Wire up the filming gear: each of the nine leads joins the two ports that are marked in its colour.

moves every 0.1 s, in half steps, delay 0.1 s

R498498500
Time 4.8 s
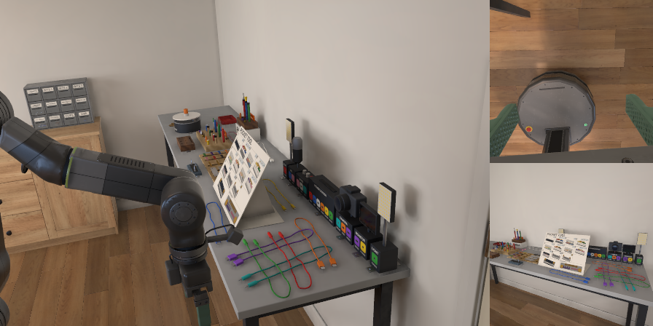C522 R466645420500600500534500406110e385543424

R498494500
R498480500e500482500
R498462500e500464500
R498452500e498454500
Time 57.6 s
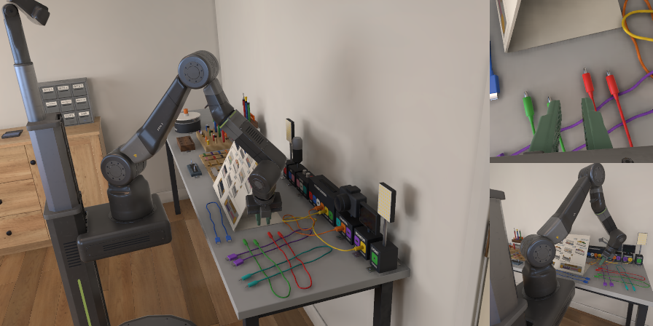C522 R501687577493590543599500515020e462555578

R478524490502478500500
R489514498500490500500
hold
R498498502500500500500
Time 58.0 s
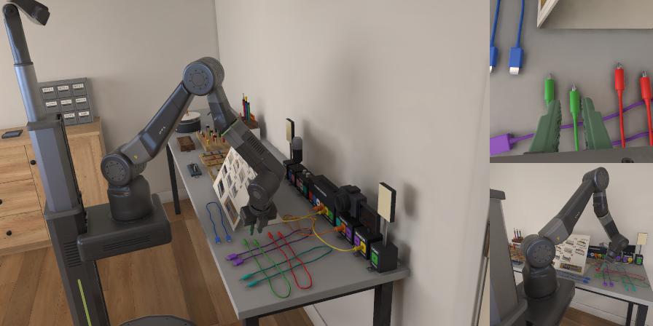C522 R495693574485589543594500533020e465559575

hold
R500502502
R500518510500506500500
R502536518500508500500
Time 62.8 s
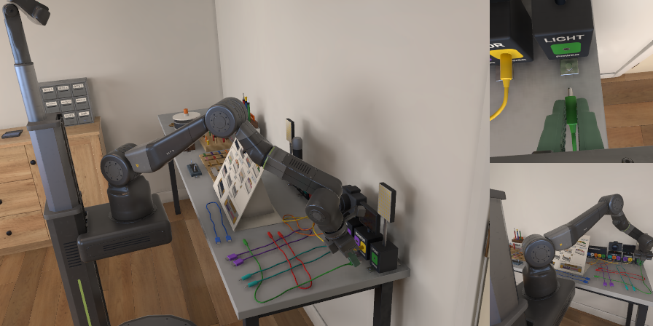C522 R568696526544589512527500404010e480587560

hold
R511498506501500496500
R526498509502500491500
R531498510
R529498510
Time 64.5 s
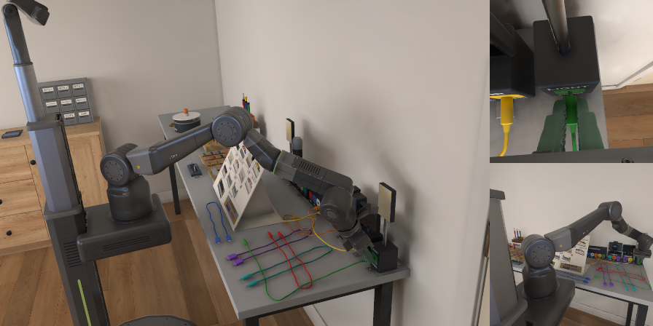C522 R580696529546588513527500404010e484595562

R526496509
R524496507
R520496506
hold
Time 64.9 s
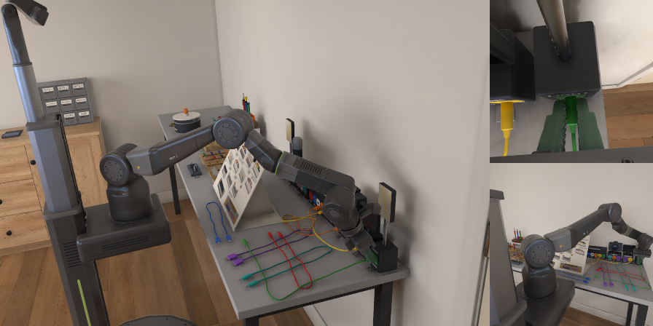C522 R581696530545588513527501404010e485597563

hold
R507496503
R498496500
R496496501
R496496501
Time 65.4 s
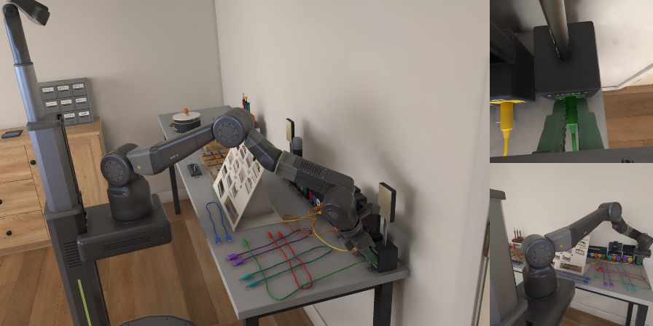C522 R581696530547587513527500404010e485596563

hold
hold
R497496503500500500510
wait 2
R496496501
hold
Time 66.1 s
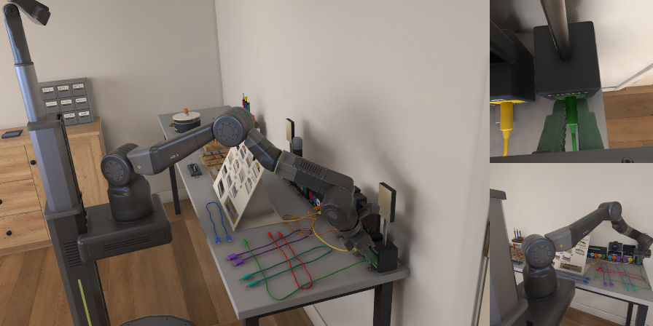C522 R581696530547587513526500404010e484595563

hold
R494486501500498500500
R490460500
R466444511500486500500
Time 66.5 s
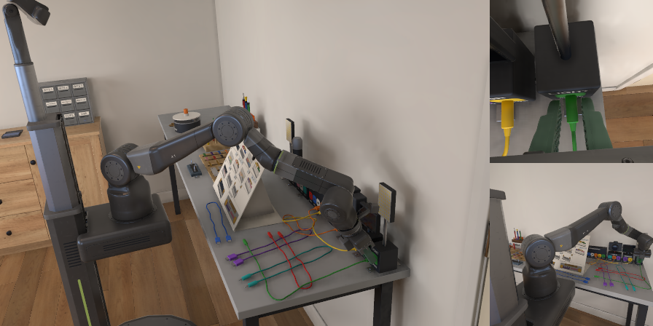C522 R580695530547587513527500404020e484594563

R429446530498466502500
R401460546497452505500
R391474554497448505500
R388484559497446505500
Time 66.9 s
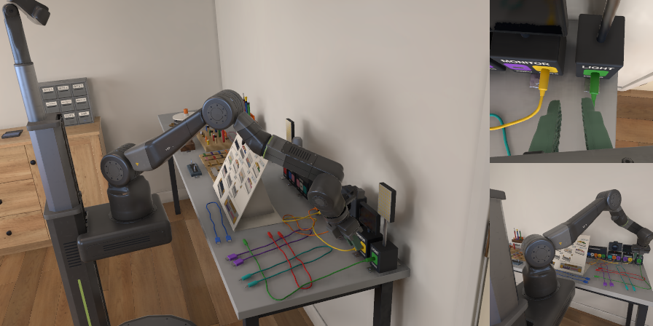C522 R567685535542588521547499412020e477580563

R386488559497444505500
R383492558497442505500
R383496558497442505500
R383500558495442505500
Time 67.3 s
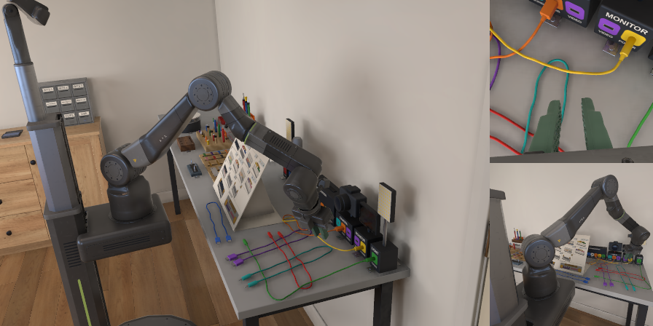C522 R543683547528590534578499437020e469566565

R384502560495442505500
R384506560495442503500
R383510558495444503500
R385514555494444501500
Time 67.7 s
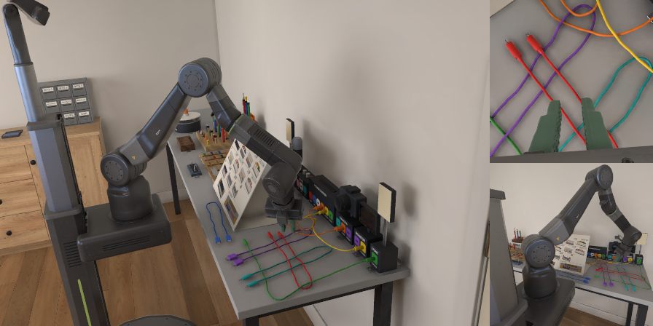C522 R519683559511592538597499475020e462558570

R387518555494444501500
R396522551494450501500
R412526545496458501500
R433528533496466501500
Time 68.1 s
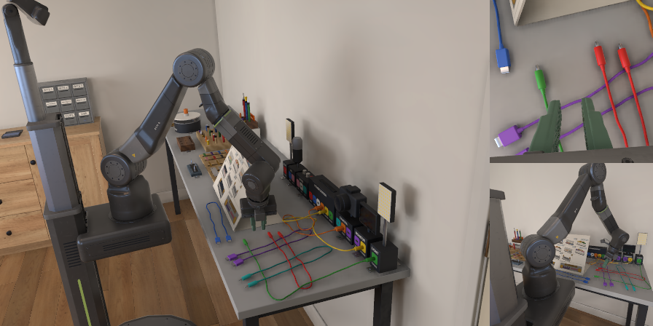C522 R496687571495593535599500514020e459552577

R459526519498476500500
R480520510500486500500
R493510504
hold
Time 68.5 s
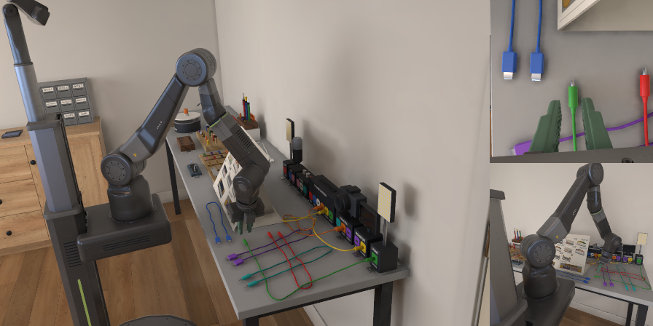C522 R486693576489594533594500533020e461553580

hold
R497516507498508500500
R499534513498514500500
R498540511500512500500
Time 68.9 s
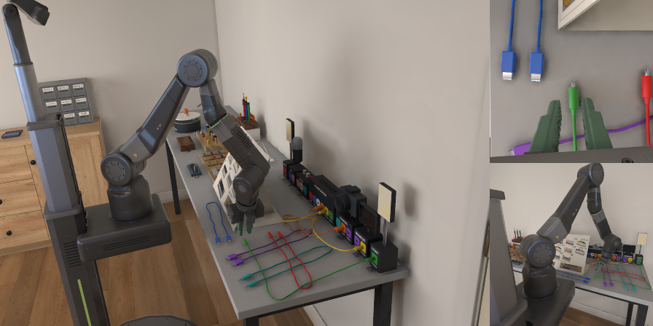C522 R486695576489594532595500531020e462554580

R497536505
R498526500
R498514500
hold
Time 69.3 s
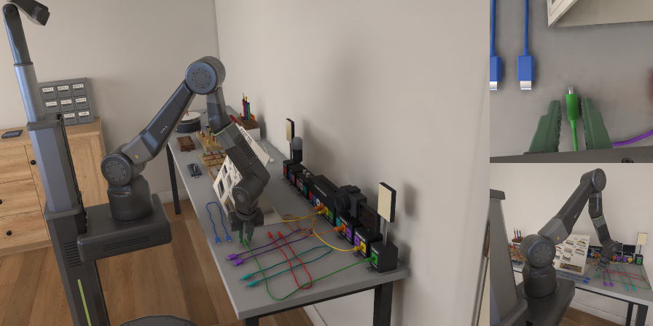C522 R486702578490594533596501526020e467559579

hold
hold
R498500500
R498504500
R498506500
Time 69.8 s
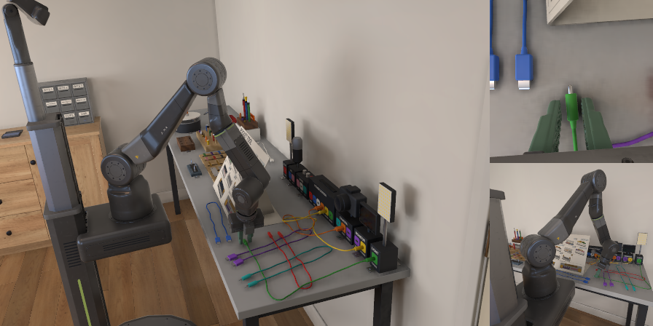C522 R486703577491594533596500526020e467560579

R498506500
R498508500
R498508500
R498498500
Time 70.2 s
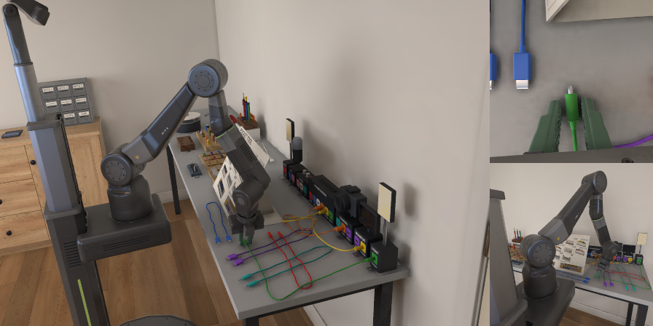C522 R486705577491594533596500526020e468561578

hold
hold
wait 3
R498498502500500498479
hold
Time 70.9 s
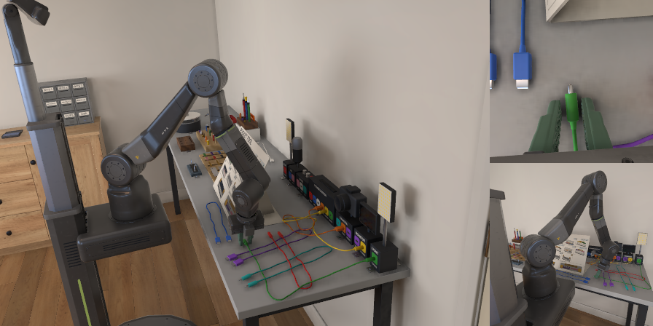C522 R486705577491594533596500526020e468561578

R498498502
hold
hold
hold
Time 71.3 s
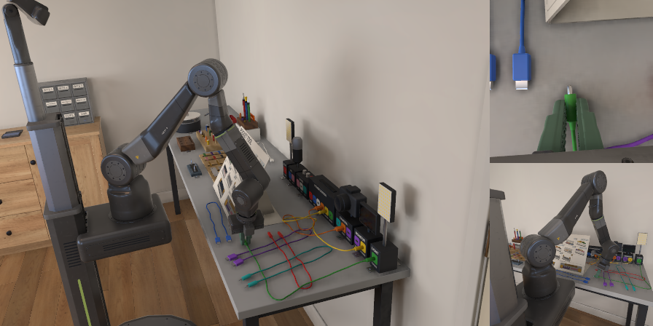C522 R486704578491594533596500526010e468561579

hold
hold
R498474500500502500500
R500444502500508500500
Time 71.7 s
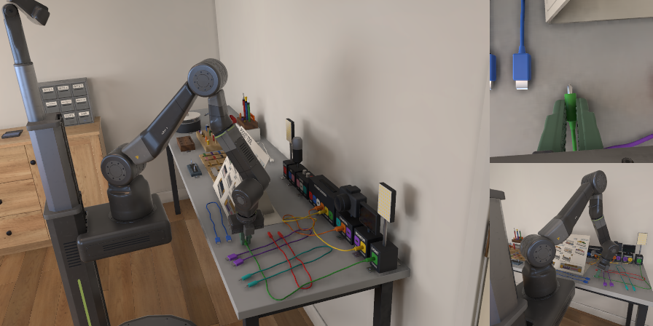C522 R486704578491594533597500526010e468561578

R510414510500524500500
R528400517500542500500
R556412521500556500500
R583438523500564500500
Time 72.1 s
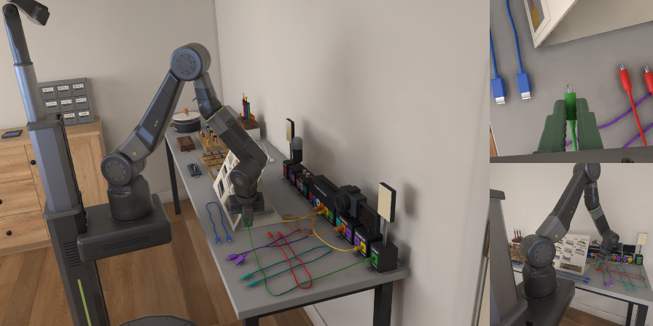C522 R491686580499594534600500503010e456549582

R600468526502566500500
R607490524502568500500
R606506528500568498500
R603514531500566498500
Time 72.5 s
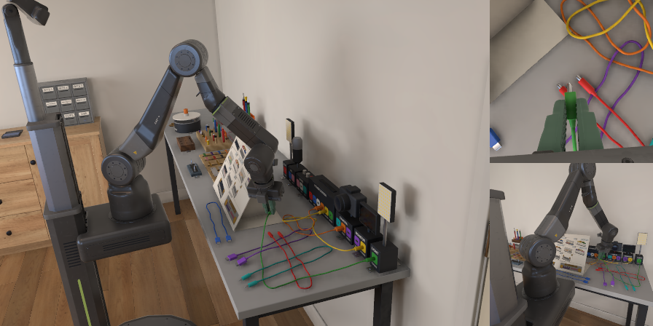C522 R513680585515594531589500455010e455547587

R600520536500564498500
R596524537500562500500
R590528538500560498500
R585532535500558498500
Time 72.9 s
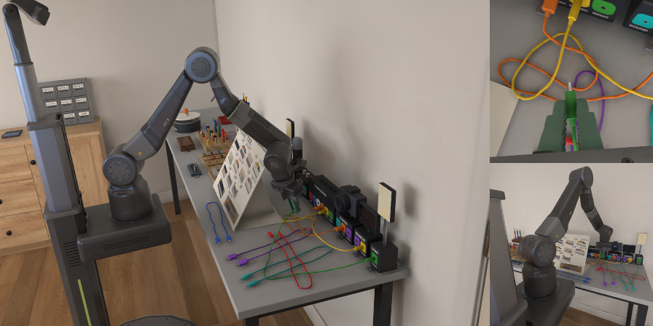C522 R534685592527594520559500420010e463554595

R571534528500550498500
R557536517502540498500
R537534509502526498500
R517532504
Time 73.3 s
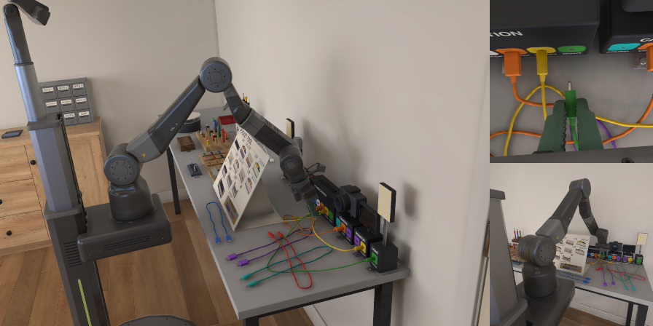C522 R549693597533594510529500404010e472563603

R505518503
hold
hold
R513500501501502494500
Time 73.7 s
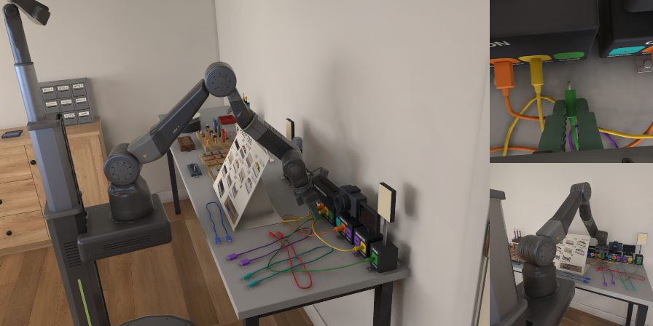C522 R551696598534594510527500404010e475567604

R528500504503502487500
R528500508502500489500
R522498508
R516498507
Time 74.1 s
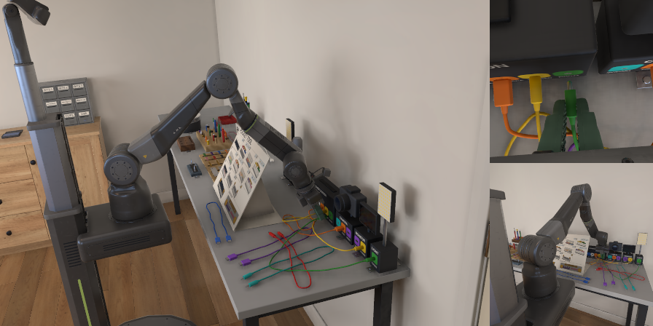C522 R556696599539591510527499404010e476569604

R513498503
R513498503
R515498505502500498500
R513498505
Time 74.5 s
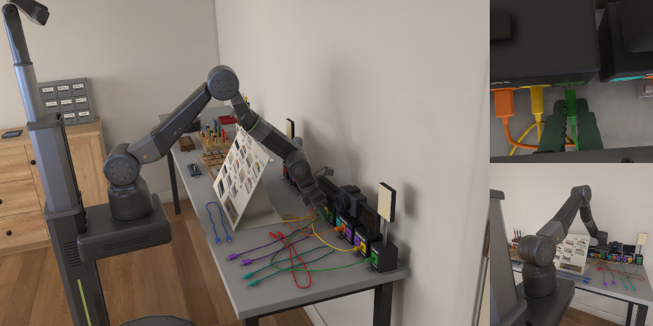C522 R558696599538592510527500404010e477571604

hold
hold
hold
R511496504
R513496505
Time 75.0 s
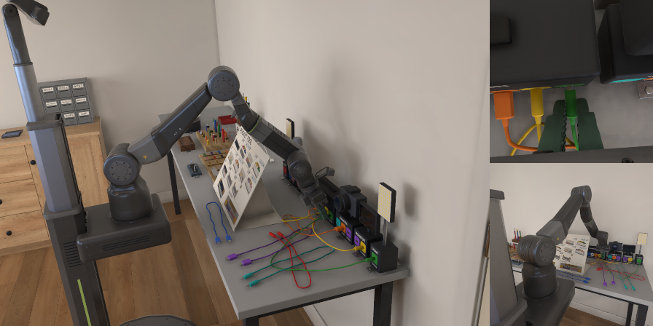C522 R558696599538592511527500404010e478571604

hold
R513496505
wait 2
R520496506
R524496507
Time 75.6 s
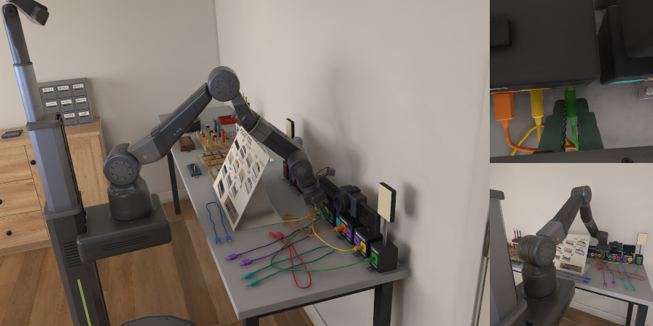C522 R559696599538592510527500404010e478571604

R531496510
R535496511
hold
R522500508
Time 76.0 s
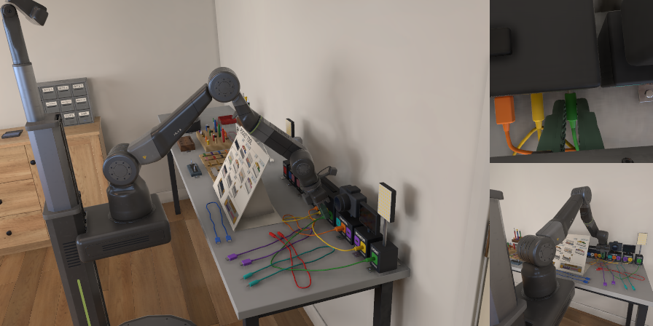C522 R560696600537592510527500404011e479573605

hold
hold
R507498503
R496498499
R494496499
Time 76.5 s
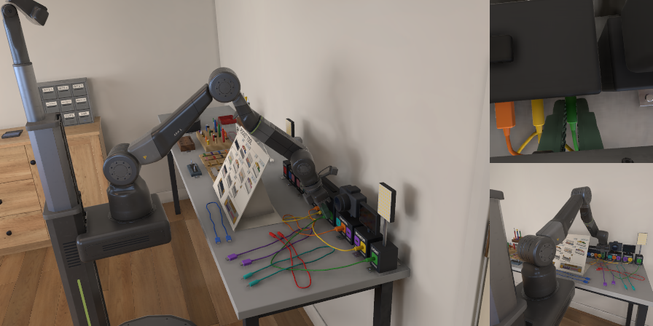C522 R561696600538592510527500404010e478572605

hold
hold
R494496501500500500510
hold
hold
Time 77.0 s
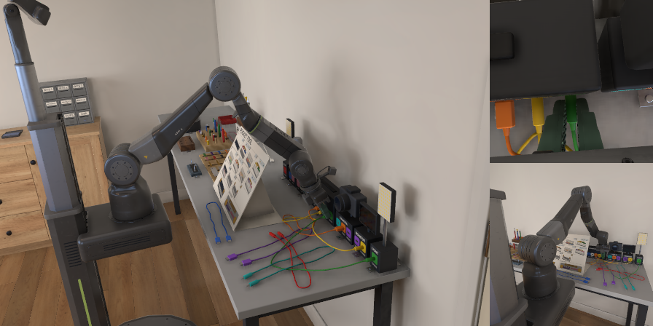C522 R561696600540591511527500404010e478571605

hold
R496486499
R491462498
R474450495498484502500
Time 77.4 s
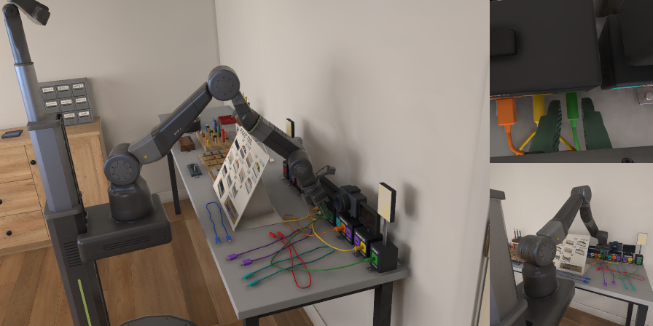C522 R560695600539591511527500404020e477570604

R451458492497458505500
R434474488495438507500
R430482486494426509500
R429488484494420509500
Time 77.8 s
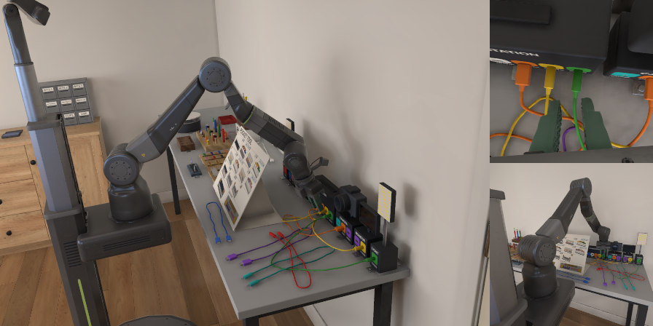C522 R551687598533593518551499414020e471562600

R430494480491418508500
R429498476489416506500
R429502474489414504500
R431506474488414503500
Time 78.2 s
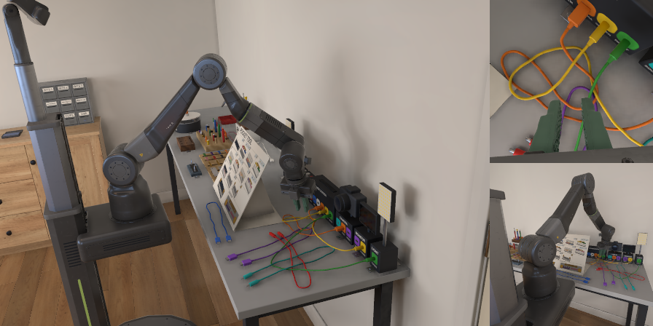C522 R536685594513596526591499459020e468559595

R433512471488414503500
R439518474488418501500
R448526476489428498500
R464528483493446497500
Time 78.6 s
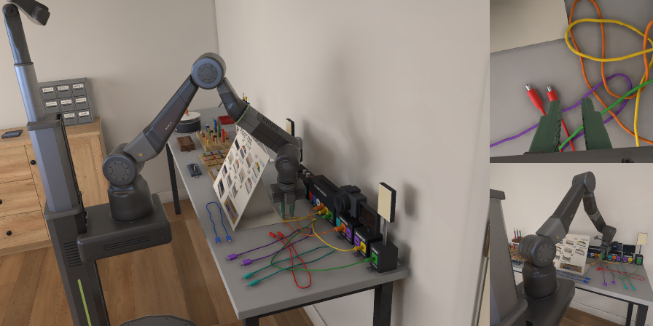C522 R522688588496598521598499521020e468558594

R479526490496464499500
R491518496496480499500
R496508501498492498500
R498500502500498500500
